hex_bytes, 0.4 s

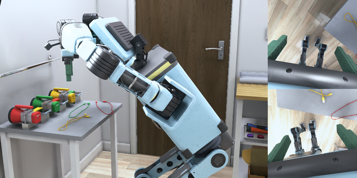R -222 282 1760, 0 100 0, -9 0 100, 106. L -286 299 1455, 0 100 0, -12 0 99, 110. Base. Camera 621, 0 24 97, 100 1 0

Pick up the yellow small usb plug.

8A0929AA17FD801B3DAA2800800800800800800000800800800
